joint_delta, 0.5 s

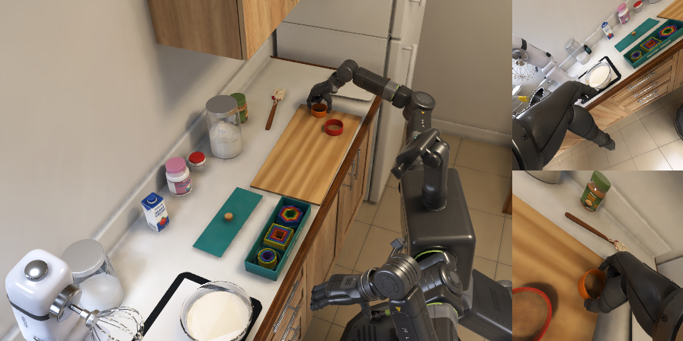R joints 101 102 -79 78 90 -67 -6, 360 -709 39, 0 0 -100, 94 -33 0, 42, tips 15 7 124, 15 85 125, 7 44 74, -10 40 66, -22 39 59. L joints 139 79 -66 107 112 -112 20, 301 372 285, 0 0 -100, -94 34 0, 96, tips 15 12 123, 21 -106 124, 4 -106 125, -13 -107 122, -28 -104 102. Torso joints 205. Base. Camera 371 1023 1331, 11 -72 -69, -99 -10 -6

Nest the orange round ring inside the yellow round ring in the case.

R502498508498497491500483t500515499i501484499m500500496r500500495l501500497 B500500500
